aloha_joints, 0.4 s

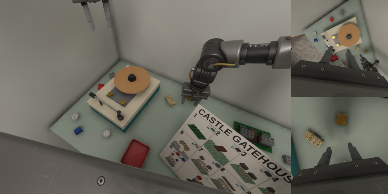R joints 95 13 -116 95 -65 3 -11, 516 -115 67, 0 0 -100, 5 -100 0, 52. L joints 142 24 -129 95 -73 45 2, 520 260 404, 0 0 -100, 52 -85 0, 42. Torso joints 742. Base. Camera 120 16 627, 56 13 -82, 23 -97 0
[2.476, 0.427, -2.260, 1.663, -1.276, 0.777, 0.043, 0.38, 1.664, 0.220, -2.025, 1.651, -1.136, 0.058, -0.194, 0.48, 0.742, 0.000, 0.000, 0.000]

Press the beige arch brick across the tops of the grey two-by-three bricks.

[2.476, 0.426, -2.259, 1.663, -1.276, 0.778, 0.043, 0.38, 1.661, -0.009, -2.089, 1.389, -1.072, 0.181, -0.716, 0.50, 0.742, 0.000, 0.000, 0.000]
